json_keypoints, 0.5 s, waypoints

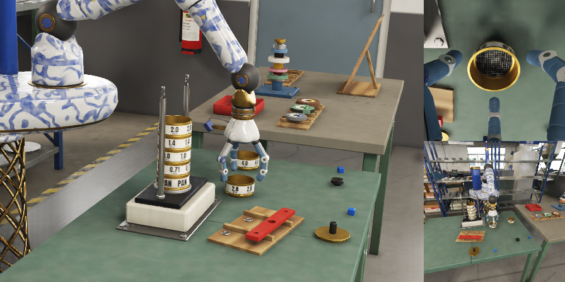R 484 -314 797, -1 0 -100, 92 40 -1, 92, tips 0 -54 147, 47 27 147, -47 27 147. Base. Camera -175 -1935 1384, 32 90 -28, 95 -32 4
{"arm": {"points": [484.4, -314.0, 916.9, 432.0, -336.5, 797.3, 535.1, -291.5, 796.6], "thumb": [0.0, -54.0, 146.6], "index": [47.0, 27.3, 146.8], "middle": [-47.1, 27.3, 146.8]}, "base": [0.0, 0.0, 0.000]}

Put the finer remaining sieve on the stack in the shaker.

{"arm": {"points": [484.8, -314.2, 896.3, 440.8, -333.3, 776.6, 527.6, -295.4, 776.1], "thumb": [0.0, -43.8, 146.6], "index": [39.4, 22.6, 146.8], "middle": [-39.5, 22.4, 146.8]}, "base": [-0.1, 0.0, 0.000]}
